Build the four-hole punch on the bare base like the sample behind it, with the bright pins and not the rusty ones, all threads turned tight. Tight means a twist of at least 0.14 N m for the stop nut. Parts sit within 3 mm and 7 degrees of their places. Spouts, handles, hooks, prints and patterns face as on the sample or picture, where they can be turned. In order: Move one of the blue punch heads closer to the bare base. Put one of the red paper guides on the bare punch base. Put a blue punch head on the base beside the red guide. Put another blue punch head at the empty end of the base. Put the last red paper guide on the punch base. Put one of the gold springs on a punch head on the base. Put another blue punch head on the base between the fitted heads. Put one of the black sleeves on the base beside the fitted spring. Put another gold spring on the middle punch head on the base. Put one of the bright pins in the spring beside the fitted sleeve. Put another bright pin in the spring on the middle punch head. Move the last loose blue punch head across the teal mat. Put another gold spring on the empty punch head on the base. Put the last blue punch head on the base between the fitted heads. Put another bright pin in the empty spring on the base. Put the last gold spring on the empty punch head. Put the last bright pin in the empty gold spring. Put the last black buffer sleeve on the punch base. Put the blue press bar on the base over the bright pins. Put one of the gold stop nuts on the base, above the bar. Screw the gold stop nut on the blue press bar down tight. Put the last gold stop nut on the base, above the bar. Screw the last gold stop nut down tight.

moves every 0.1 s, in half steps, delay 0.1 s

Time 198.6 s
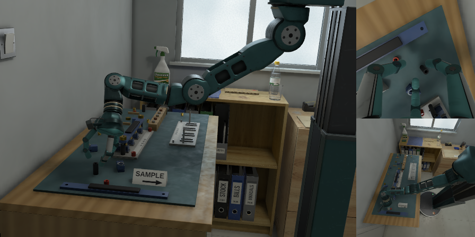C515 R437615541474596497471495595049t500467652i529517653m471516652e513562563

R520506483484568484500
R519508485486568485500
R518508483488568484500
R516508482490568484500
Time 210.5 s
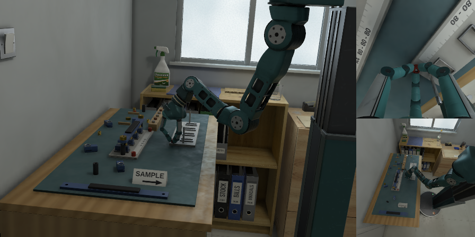C515 R497626631499600500600501497011t500487652i513507652m489506652e560592588

R500494500t500499500
R500494500t500498499i501501499m499501499
R500492500t500498499i501501499m499501499
R500488500t500494500i505503500m495503500
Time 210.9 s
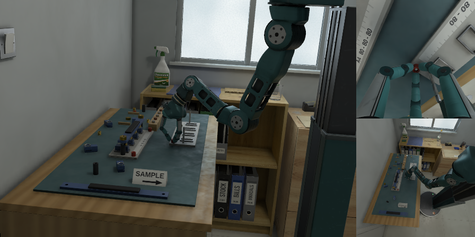C515 R497625631499600500600501497015t500485651i515508652m487508652e560591588

R497474495500498500500t500489501i510506500m490506500
R492462487498490499500t500484501i513508501m486508501
R478458470498474499500i510506500
R465464451501458498500
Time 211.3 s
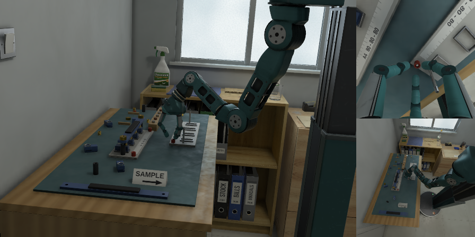C515 R495619629499600500600501503041t500471652i525515653m476514652e557590590

R451472430501444498500
R442480417500436500500
R439486414500432500500
R440486412498430499500
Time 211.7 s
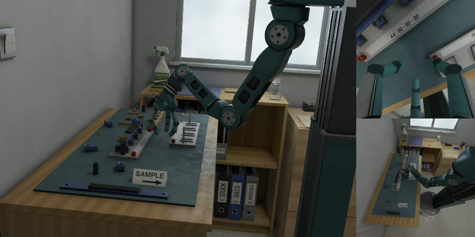C515 R485613614500600501590500544050t500467652i529517652m472516653e548587589

R440486412498430499500
R442486412497430501500
R442488411497432501500
R442490411500434500500
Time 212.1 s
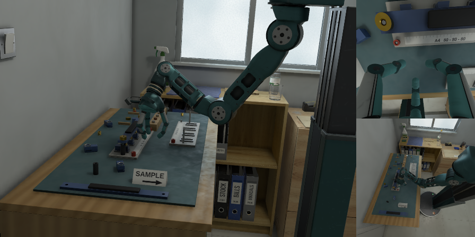C515 R472611595500600500556500583050t500467652i529517652m472516653e535580586

R444498411500436500500
R446510412497438501500
R449526415497440501500
R450536419499444502500
